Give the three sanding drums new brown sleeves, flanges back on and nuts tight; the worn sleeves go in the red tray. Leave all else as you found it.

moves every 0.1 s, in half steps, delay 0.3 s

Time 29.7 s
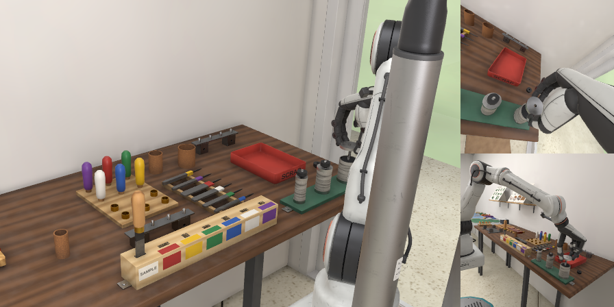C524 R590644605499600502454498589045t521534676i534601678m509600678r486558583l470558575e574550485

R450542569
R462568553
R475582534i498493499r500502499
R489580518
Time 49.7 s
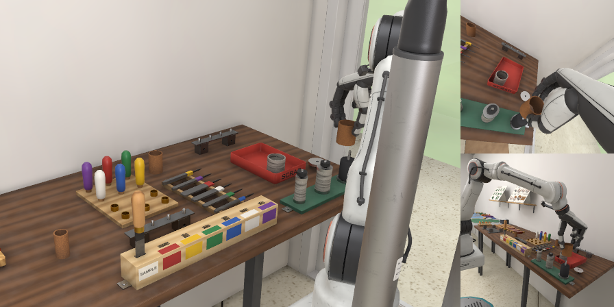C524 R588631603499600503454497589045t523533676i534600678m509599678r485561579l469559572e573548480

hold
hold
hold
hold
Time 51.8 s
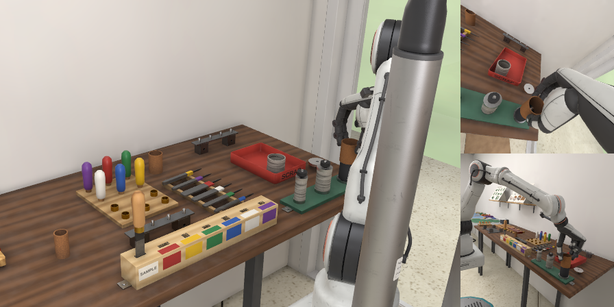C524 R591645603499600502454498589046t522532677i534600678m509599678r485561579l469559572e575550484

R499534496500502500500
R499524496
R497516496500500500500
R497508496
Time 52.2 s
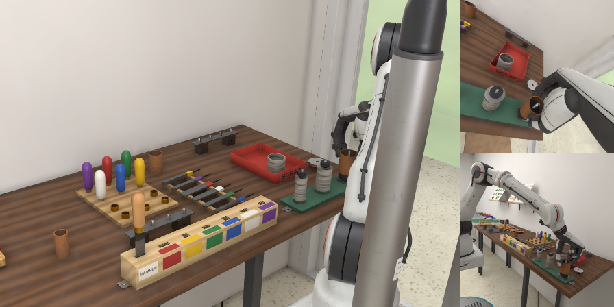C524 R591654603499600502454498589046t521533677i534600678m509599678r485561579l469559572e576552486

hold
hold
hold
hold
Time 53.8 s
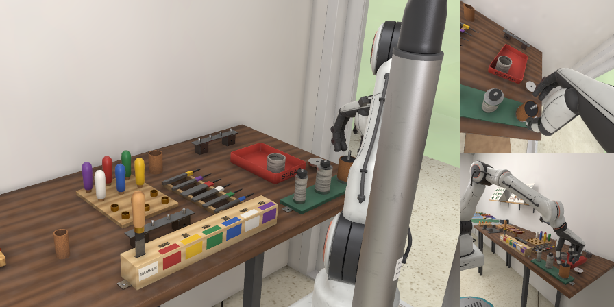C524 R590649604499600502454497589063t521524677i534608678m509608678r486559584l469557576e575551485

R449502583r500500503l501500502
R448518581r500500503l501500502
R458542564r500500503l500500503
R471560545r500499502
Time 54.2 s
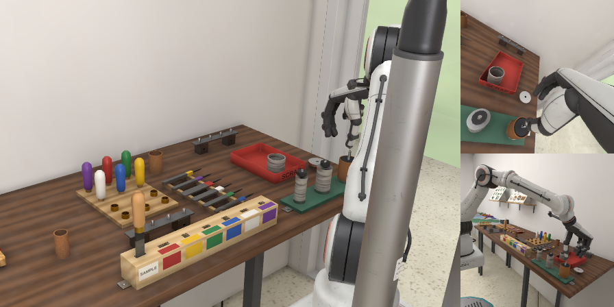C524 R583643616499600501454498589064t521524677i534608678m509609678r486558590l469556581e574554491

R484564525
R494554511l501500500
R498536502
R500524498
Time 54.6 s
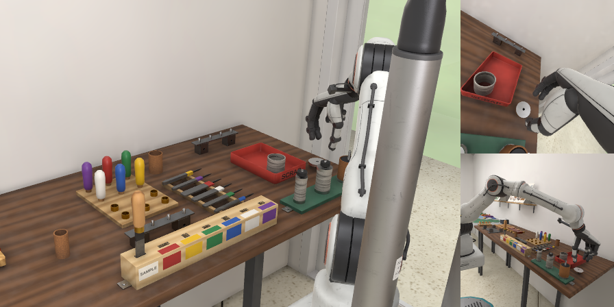C524 R575653629499600501454499589064t521524677i534608678m509609678r486557593l469556584e572565503

hold
hold
R500496498
hold
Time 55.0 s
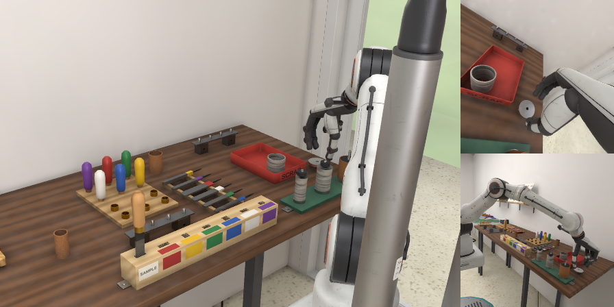C524 R575661630499600502454498589064t521524677i534608678m509609678r486557593l470556584e572568506

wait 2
R497504496
R497512492
R494522491
R492528491
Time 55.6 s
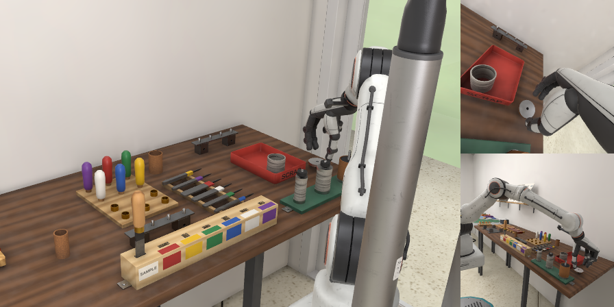C524 R575661630499600502454498589064t521524677i534608678m509609678r486557593l470556584e572567506

R493526493
R497522494
R500514498
R502510498
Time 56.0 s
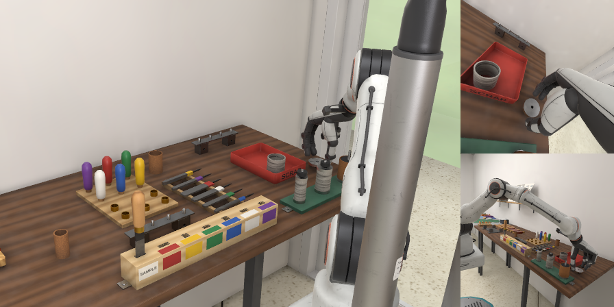C524 R573667629499600502454498589064t521524677i534608678m509609678r486557593l470556584e572568506

hold
hold
hold
R500498498
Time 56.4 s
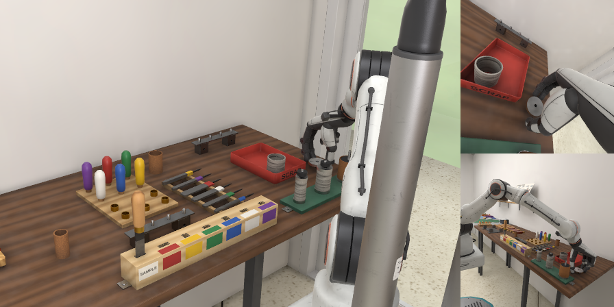C524 R573670629499600502454498589064t521524677i534608678m509609678r486557593l470556584e572569507

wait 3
Rt500505500i500495500m500494500
hold
Rt500505500i500495500m500494500
Rt500504500i500495500m500494500
Rt500504500i500495500m500494500
Rt500504500i500495500m500494500
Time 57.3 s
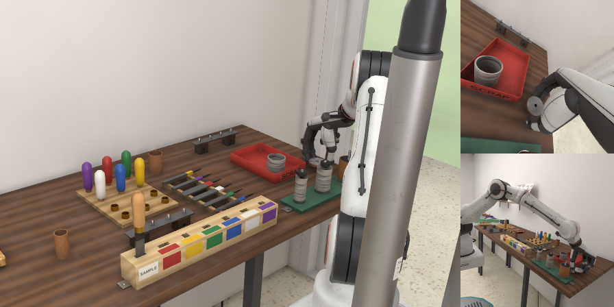C524 R573670629499600502454498589055t522528677i534604678m509604678r486557593l470556584e572569507

Rt500501500i500499500m500499500
Rt500508498i499498499m500497498r500500499l500500499
Rt501516497i499494499m499494497r500500496l500500496
Rt501520496i499491498m499491497r500500496l501501496
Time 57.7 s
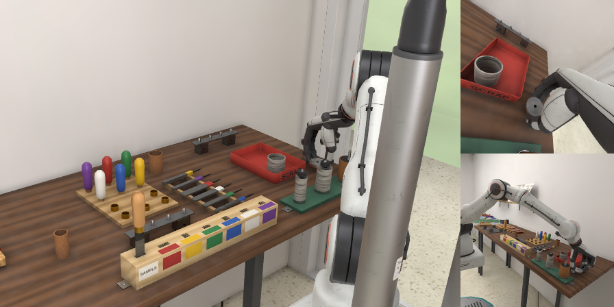C524 R573670629499600502454498589047t522530677i534599678m509598679r486557593l470556584e572569507

R500492498r500500496l501501496
R500484498i499489498m500490497r500500496l501501497
R500470498r500501496l501501497
R500456498t501519496r500501496l500501497
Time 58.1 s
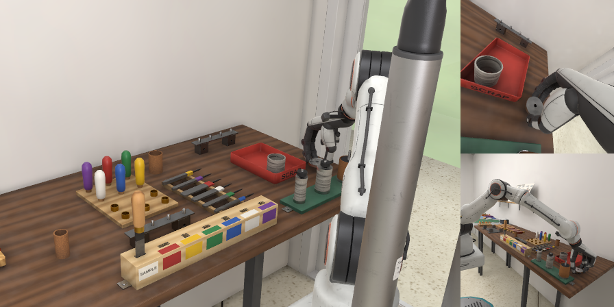C524 R573670629499600502454498589045t522533676i534599678m508598678r486557590l470556580e572569507

R503438493
R506424489i498491498r500501496l500501497
R513416478
R522418464r500501497l500501497
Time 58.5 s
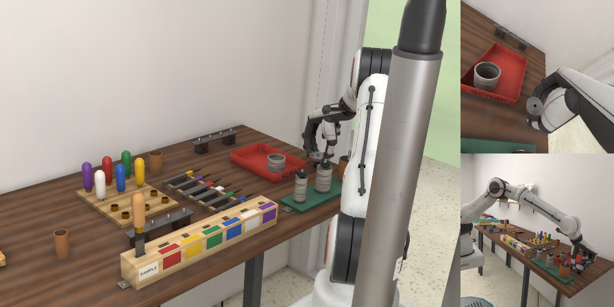C524 R573663629499600502454498589044t521532677i534599678m509597678r486558585l470558576e572567506

R534434448i499490498r499502498
R544456434
R547478427
R545492430r500502499
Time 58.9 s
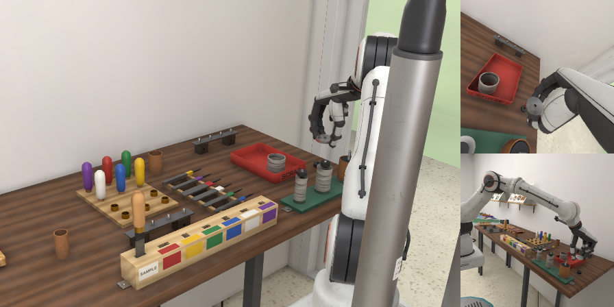C524 R577646623499600503454497589044t521532677i533599678m509597678r486559581l469559573e572560499

R539502441
R529508455
R521512466
R509512482
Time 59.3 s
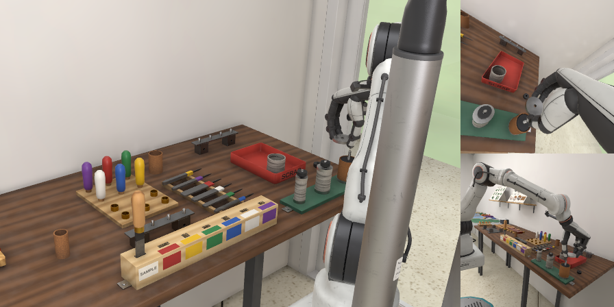C524 R587642609499600503455497589044t521532677i534599678m509597678r486561580l469559572e573552487

R505508491
hold
hold
hold
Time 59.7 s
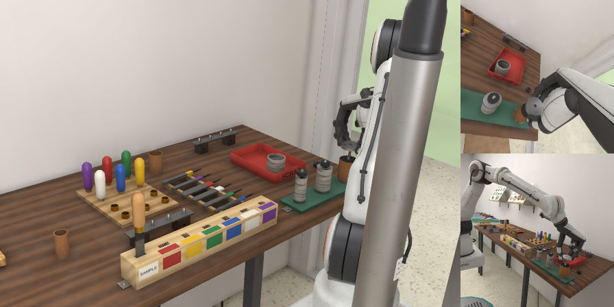C524 R591645603499600503454497589044t521532677i534599678m509597678r486561579l469559572e574550483

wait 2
R498502500
R498508502
R500510502
R500508500
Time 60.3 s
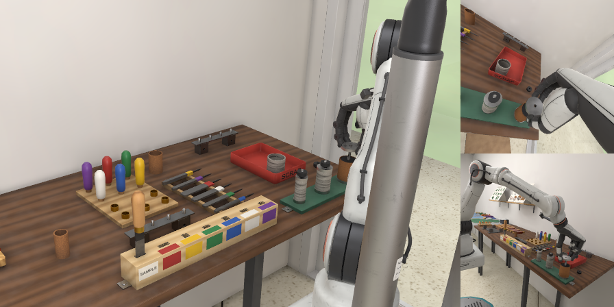C524 R591645603499600502454498589044t521532677i534599678m509597678r486561579l469559572e574550484

R500506498
R499506496
hold
Rm500492498
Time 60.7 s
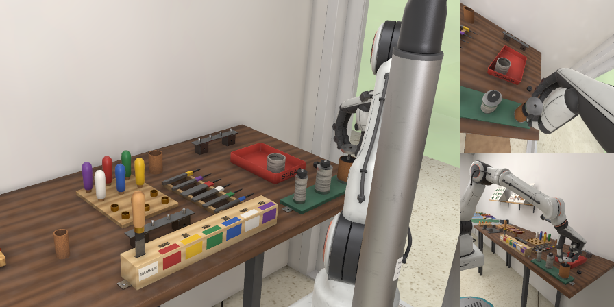C524 R591647604499600502454498589044t521532677i534599678m509597678r486561579l469559572e575551485

hold
hold
hold
R498504498
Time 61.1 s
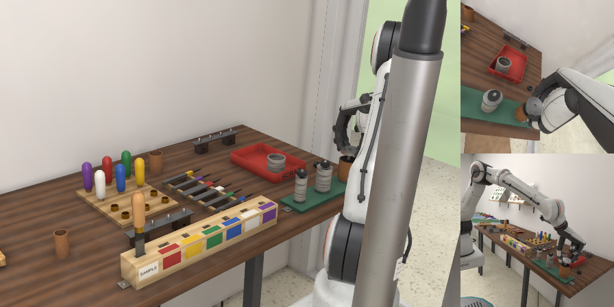C524 R591649603499600502454498589044t521532677i534599678m509597678r486561579l469559572e575551485

R498510498
R500518498
R500522498
R500518498
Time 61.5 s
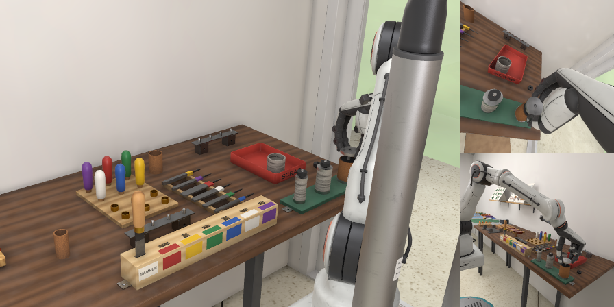C524 R591649604499600502454498589044t521532677i534599678m509597678r486561579l469559572e575551485

R500508498
R500502498
hold
hold
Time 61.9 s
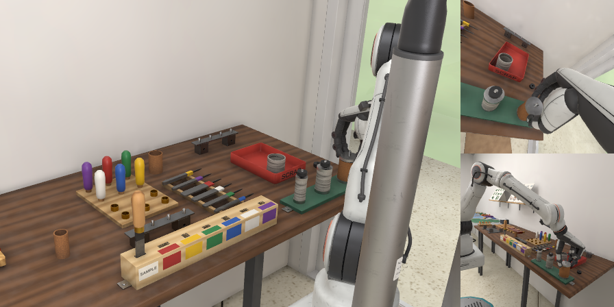C524 R591654604499600502454498589044t521532677i534599678m509597678r486561579l469559572e576552486

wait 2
Rt501509498i499495499m500496499
Rt500499500i500499500m500499500
Ri500501500m500501500
R497498496t500499500i500502500m500502500
R499488496t500499500i500502500m500503500
R500478498t500498500i500503500m500503500
R500466500t500493500i500507500m500509500r500497504l501498504
R496458503t500495500m500507500r500498504l500498504
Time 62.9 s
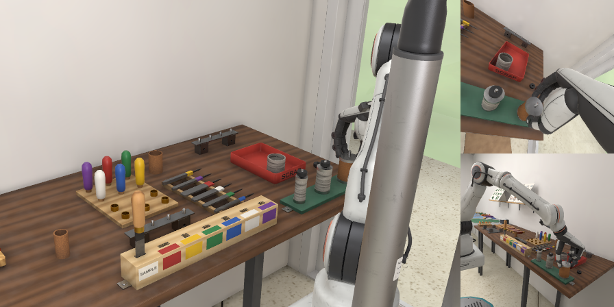C524 R591654604499600502454498589048t521530677i534601678m509599678r486561579l469559572e576552486

R486454516r500497509l501498508
R477460532r500499506l501499506
R464472554498500500500
R453486573498500498500r500500503l500500502
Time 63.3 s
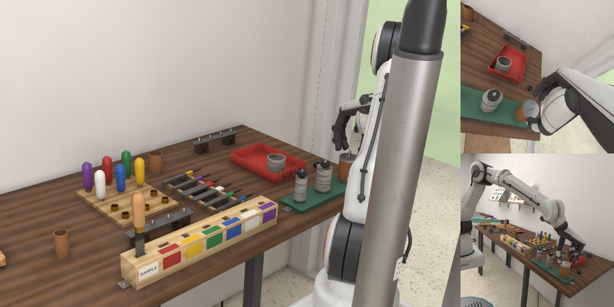C524 R591648604499600502454498589061t521525677i534607678m509607678r486559583l469557575e575551485

R450506577r500499504l500500503
R453526571r500500503
R464546553500500500500r500500502
R477558534l501499501
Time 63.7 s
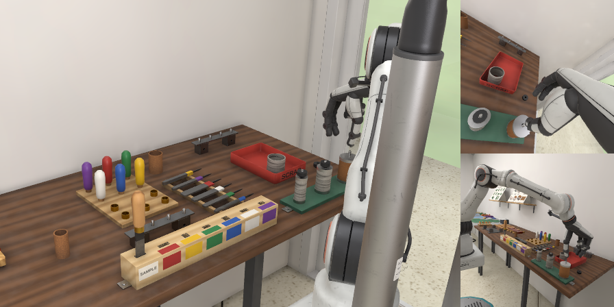C524 R584642615499600500454499589062t521524677i534608678m509608678r486558590l469556581e573555492

R488556516
R495546505
R498532500r500500501
R500520498
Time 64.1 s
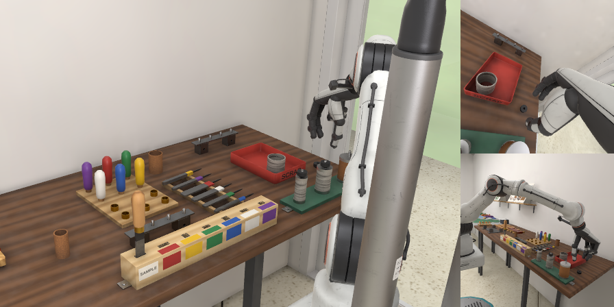C524 R576651628500600498454502589062t521524677i534608678m509608678r486558593l469556584e572565503

R500508498
hold
hold
hold
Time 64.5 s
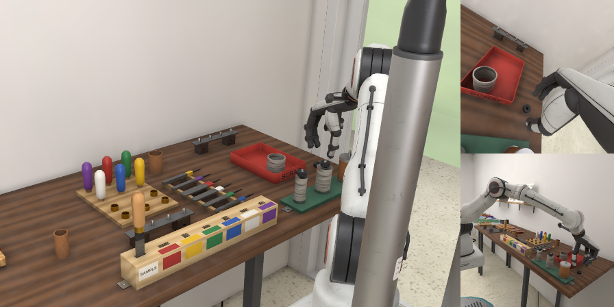C524 R575659629500600499454500589062t521524677i534608678m509608678r486557594l470555585e572567505

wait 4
R502498498
hold
hold
hold
R498506498t500506500i500493500m500494500
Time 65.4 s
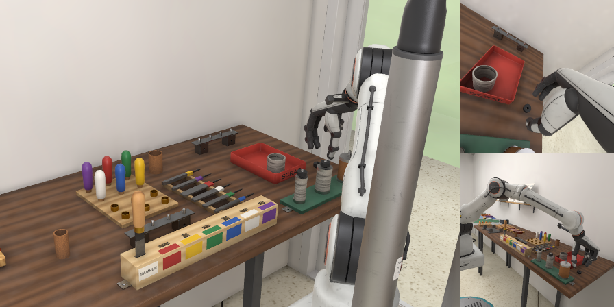C524 R576659629500600500454500589062t521524677i534608678m509608678r486557594l470555585e572567505

R496516499t500512500i500488500m500488500
R494530499t500512500i500487500m500487500
R494538499t500509500i500493500m500494500
R496536499t500503500i500497500m500497500
R500528498t500500499i499498499m500498499
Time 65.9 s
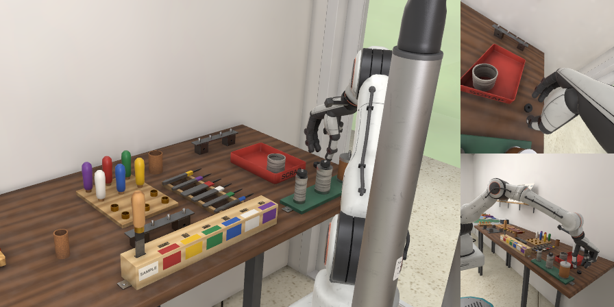C524 R575662629500600500454500589045t521533677i534599678m509599678r486557594l470555585e572568506

R500520498t501505499i499496499m500495499r500500498l500501498
R500514498t500501500i499500500m501500500r499500500l500501500
Ri500501500m500501500l500500501
R499498496m500502500r500500501
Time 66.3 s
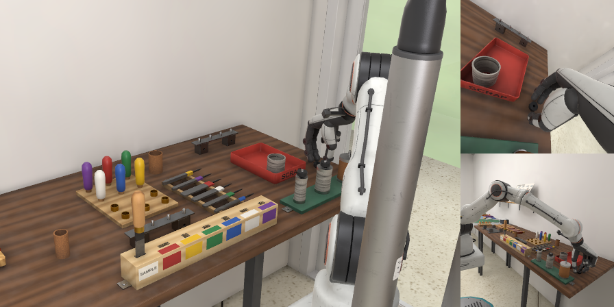C524 R574670629500600499454500589034t521538676i534593678m509593678r486557594l470555585e572570508

hold
hold
hold
Rt500505500i500496500m500495500
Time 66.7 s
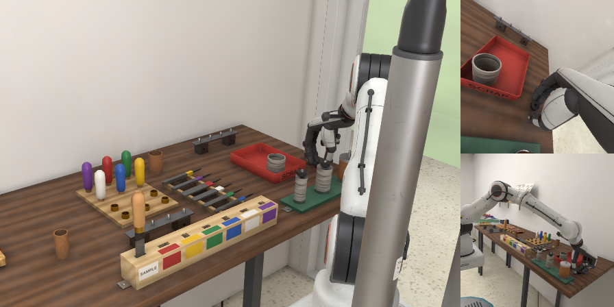C524 R574672629500600500454500589033t521539676i533593678m509593678r486557594l469556585e572571508

hold
R500498498t500505500i500496500m500495500
Rt500504500i500496500m500495500
Rt500504500i500496500m500495500
Rt500499500i500496500m501500500
Rt500503499i500500499m500499499l501500499
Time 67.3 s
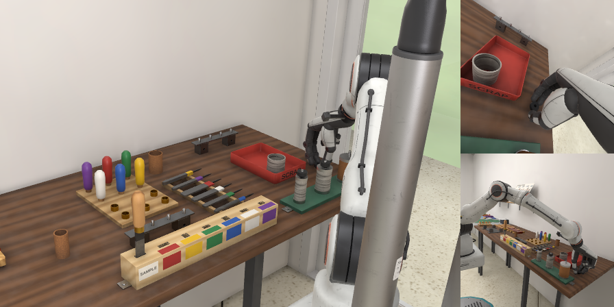C524 R574671629500600500454500589024t521544676i533589678m509589678r486557594l469555585e572571508

Rt501508498i500499499m500497498r500500497l501500497
Rt501512497i499497499m499495498r500500496l501501496
Rt501509498r500500496l501501496
R500492498r500500496l501501496
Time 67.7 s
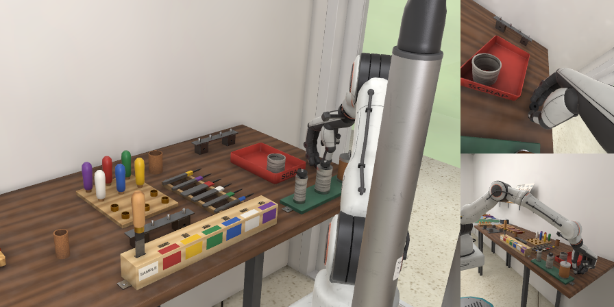C524 R574671629500600500454500589021t521544677i534586678m509587678r486557594l470555585e572571508

R500484498r500500496l501501497
R500466498r500501496l500501497
R501448496r500501496l500501497
R503428493t500509498i499495499r500501496l500501497
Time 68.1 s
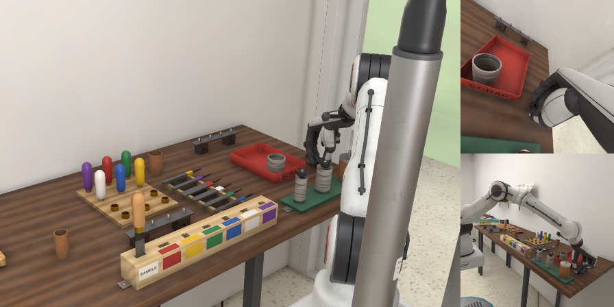C524 R574671629500600500454500589018t522547676i533587678m508586677r486557589l470557580e572570508

R506414487r499501496l500501497
R513408478t501510497m500495498r499501497l500501497
R522412464i499494498r499501497
R530432448r500502498
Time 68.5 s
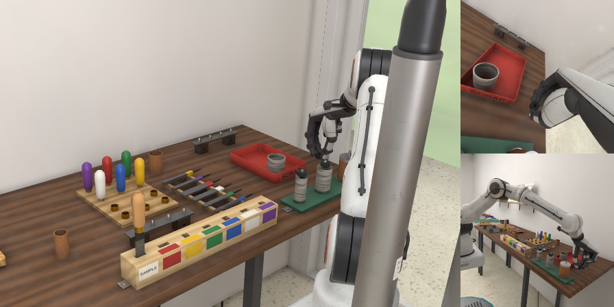C524 R575661629500600500454500589018t521547676i533587678m508586677r486558584l470558576e572567505

R540454435
R545474428r500502499
R543490430
R537502439
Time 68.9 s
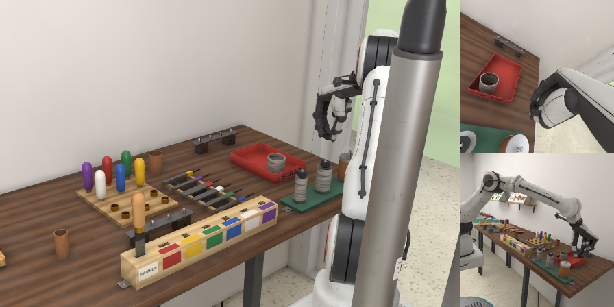C524 R579643622500600501455500589018t521547676i533587678m508586677r486559580l469559573e572559497

R528510451
R521512466
R511514480
R503510491
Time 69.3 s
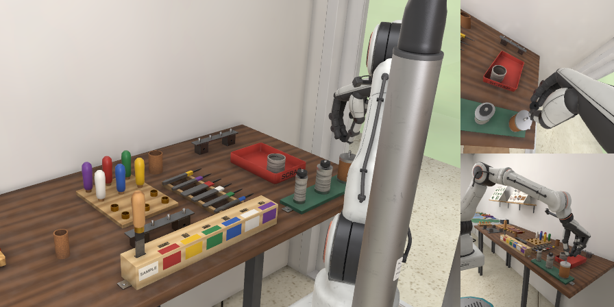C524 R588640608500600501454499589018t521547676i533586678m508585677r486561579l469559572e574551486

hold
R500498498
hold
hold
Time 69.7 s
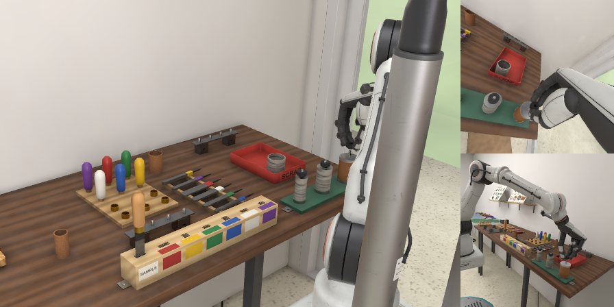C524 R591643603500600500454500589018t521547676i533586678m508585677r486561579l469559572e574550484

hold
R498502498
R498506500
R498508500
R500508498
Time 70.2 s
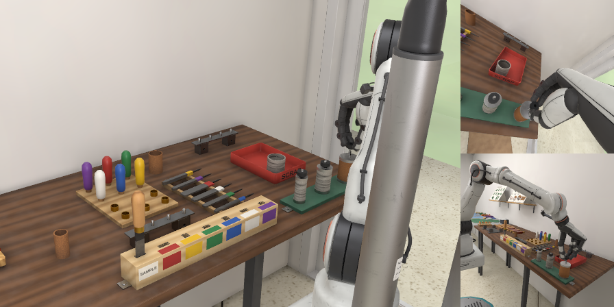C524 R591643603500600500454500589018t521547676i533586678m508585677r486561579l469559572e574550484

R500508498
R500506498
hold
hold
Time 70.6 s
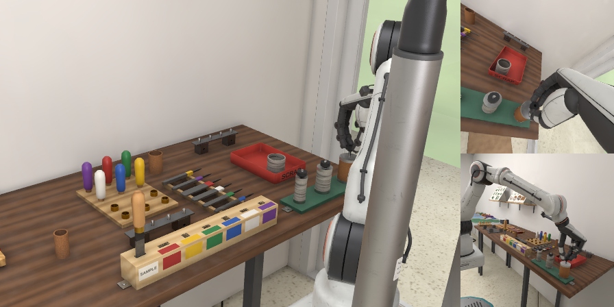C524 R591645603500600500454500589018t521547676i533586678m508586677r486561579l469559572e575551485

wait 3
R498504498
R498510498
R499510496
R500506498
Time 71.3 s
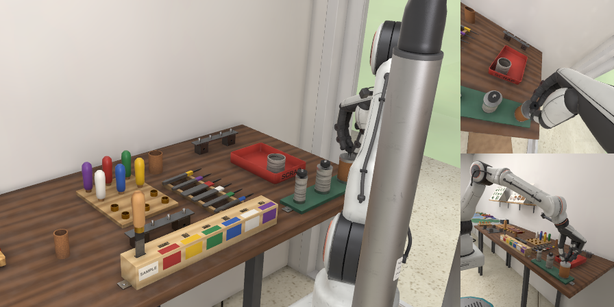C524 R591646603500600500454500589018t521547676i533586678m508585677r486561579l469559572e575551485

R500502498
hold
hold
hold
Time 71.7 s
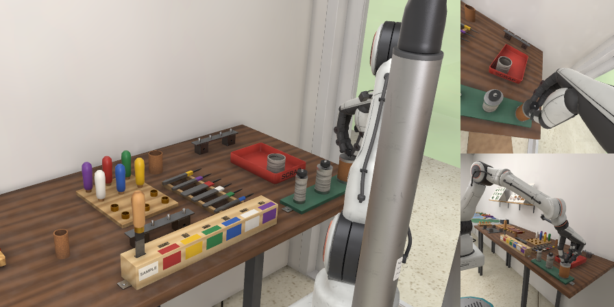C524 R591648603500600500454500589018t521547676i533586678m508585677r486561579l469559572e575551485

hold
R496498503504500501500t501505499i500497499m500498500
R493496507507500503500t500499500i500499500m500499500
R492496511507500503500i500502500m500502500
R488496514507500503500t500501499i500503500m500503500
R474498512t500503499i500504500m500504500
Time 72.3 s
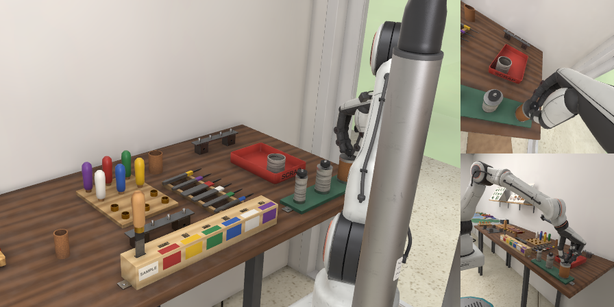C524 R591649604499600501454499589018t521545676i533586677m508585677r486561579l469559572e575551485

R460500513t500505498i500504500m500503500
R458500525t503504498i500509500m500509500r500498505l501498503
R466500540t503507498m500509501l501496505
R491498544t499510498i500506501r500496506l501498507
